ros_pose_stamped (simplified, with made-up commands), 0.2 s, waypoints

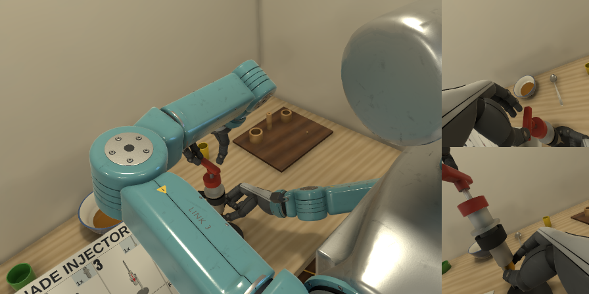R 478 -21 106, 42 80 -42, 89 -46 0, 5, tips 16 33 124, 16 60 125, 6 45 62. L 480 -10 298, 0 -1 -100, -86 -52 1, 31, tips 15 -24 124, 24 -69 125, 6 -70 126. Base. Camera -16 375 857, 58 -49 -65, -71 -70 -10
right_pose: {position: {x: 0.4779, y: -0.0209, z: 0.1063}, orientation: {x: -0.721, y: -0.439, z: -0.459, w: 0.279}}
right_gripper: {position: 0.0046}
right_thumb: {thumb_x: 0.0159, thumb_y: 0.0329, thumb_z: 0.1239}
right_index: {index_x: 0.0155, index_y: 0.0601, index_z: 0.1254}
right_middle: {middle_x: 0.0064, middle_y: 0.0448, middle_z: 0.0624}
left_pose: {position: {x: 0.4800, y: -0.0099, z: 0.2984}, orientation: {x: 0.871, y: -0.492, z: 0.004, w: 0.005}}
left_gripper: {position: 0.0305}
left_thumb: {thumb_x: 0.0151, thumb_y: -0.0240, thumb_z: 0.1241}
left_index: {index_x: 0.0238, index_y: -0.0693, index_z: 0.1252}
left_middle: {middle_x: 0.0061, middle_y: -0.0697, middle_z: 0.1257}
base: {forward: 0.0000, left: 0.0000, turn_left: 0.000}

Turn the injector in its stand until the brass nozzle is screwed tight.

right_pose: {position: {x: 0.4779, y: -0.0216, z: 0.1064}, orientation: {x: -0.720, y: -0.438, z: -0.459, w: 0.279}}
right_gripper: {position: 0.0000}
right_thumb: {thumb_x: 0.0186, thumb_y: 0.0460, thumb_z: 0.1198}
right_index: {index_x: 0.0175, index_y: 0.0471, index_z: 0.1208}
right_middle: {middle_x: 0.0063, middle_y: 0.0443, middle_z: 0.0630}
left_pose: {position: {x: 0.4778, y: -0.0113, z: 0.2979}, orientation: {x: 0.962, y: -0.274, z: 0.001, w: 0.002}}
left_gripper: {position: 0.0304}
left_thumb: {thumb_x: 0.0152, thumb_y: -0.0245, thumb_z: 0.1241}
left_index: {index_x: 0.0238, index_y: -0.0687, index_z: 0.1253}
left_middle: {middle_x: 0.0066, middle_y: -0.0702, middle_z: 0.1253}
